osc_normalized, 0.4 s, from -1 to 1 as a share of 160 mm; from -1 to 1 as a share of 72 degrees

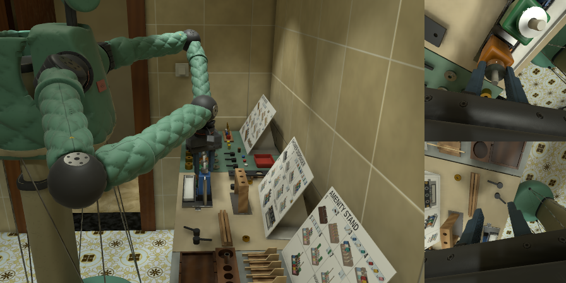R 541 -321 312, 0 0 -100, -90 -43 0, 41. L 551 189 155, 0 0 -100, -93 -36 0, 32. Base. Camera 517 -1446 835, 4 93 -35, 100 -4 1

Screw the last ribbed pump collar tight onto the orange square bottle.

[0.000, -0.006, -0.002, 0.000, 0.000, 0.000, 0.26, 0.002, -0.005, 0.001, 0.000, 0.000, 0.000, 0.15, 0.000, 0.000, 0.000]
